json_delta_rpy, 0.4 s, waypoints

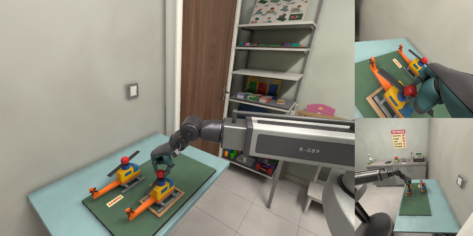R 673 124 155, -1 1 -100, 100 5 -1, 8, tips 15 27 122, 15 68 123, 7 32 74, -8 28 67, -17 30 58. Base. Camera 351 610 613, 43 -82 -37, -88 -47 2

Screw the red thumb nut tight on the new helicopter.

{"arm": {"position": {"x": 0.4, "y": 1.3, "z": -0.2}, "rotation": {"roll": -1.2, "pitch": -0.5, "yaw": -45.7}, "grip": 0.00, "thumb": {"thumb_x": 1.2, "thumb_y": 13.0, "thumb_z": -3.4}, "index": {"index_x": 1.2, "index_y": -12.6, "index_z": -2.1}, "middle": {"middle_x": -0.1, "middle_y": 0.1, "middle_z": -3.4}, "ring": {"ring_x": 0.0, "ring_y": 0.6, "ring_z": -3.0}, "little": {"little_x": 0.4, "little_y": 0.1, "little_z": -0.1}}, "base": {"forward": 0.1, "left": 0.0, "turn_left": 0.0}}
